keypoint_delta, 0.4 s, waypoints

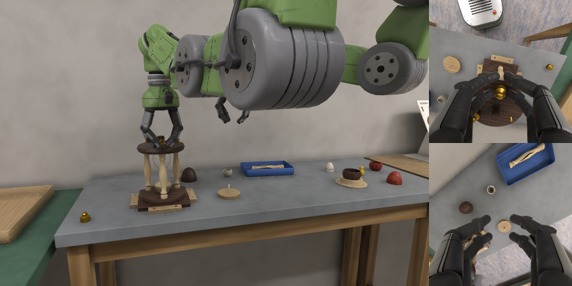R 64 107 947, -1 100 0, 95 0 -31, 32, tips 19 -24 146, 18 24 146, -18 24 146, -18 -23 146. L -139 146 737, 1 100 0, -92 1 -39, 5, tips 18 12 145, 18 -9 144, -18 -18 147, -18 17 147. Base. Camera 334, 0 20 98, 100 1 0

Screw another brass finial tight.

R500500500495500502504500499t500499500i500500500m500499500r500500500 L484500502506500519493501478t500495497i500507496m500515494r500485494 B500500500
